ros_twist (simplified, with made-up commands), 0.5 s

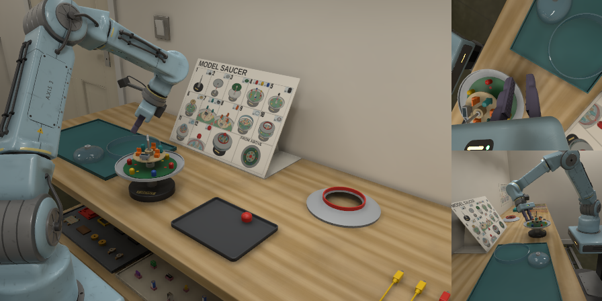R 493 254 146, -37 40 -84, 73 68 0, 20. Base. Camera -133 -666 552, 67 62 -41, 68 -74 0

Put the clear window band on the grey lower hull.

twist: {linear: {x: 0.033, y: 0.126, z: -0.139}, angular: {x: -0.65, y: -0.67, z: 0.20}}
gripper: {position: 0.020}
cmd_vel: {linear: {x: 0.000, y: 0.000}, angular: {z: 0.000}}
